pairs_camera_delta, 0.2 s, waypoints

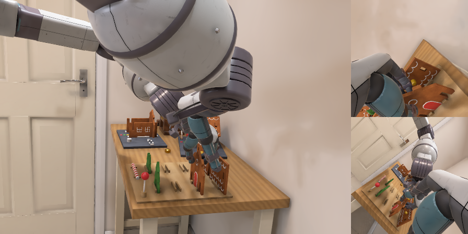R 58 59 748, 17 78 61, -35 -53 77, 119, tips 21 -14 152, 30 130 154, 6 130 155. L 75 135 1089, -10 78 62, -98 4 -21, 22, tips 21 -37 153, 30 -79 155, 6 -79 154. Base. Camera 480, 6 -97 -22

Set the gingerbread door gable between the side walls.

R: position x=+0 y=+0 z=+0 thumb thumb_x=+0 thumb_y=+0 thumb_z=+0 index index_x=+0 index_y=+0 index_z=+0 middle middle_x=+0 middle_y=+0 middle_z=+0 | L: position x=+0 y=+0 z=-1 rotation rx=+0.0 ry=+0.0 rz=+0.0 grip=-17 thumb thumb_x=+0 thumb_y=-8 thumb_z=+0 index index_x=+0 index_y=+9 index_z=+0 middle middle_x=+0 middle_y=+10 middle_z=+0 | base forward=+0 left=+0 turn_left=+0.0
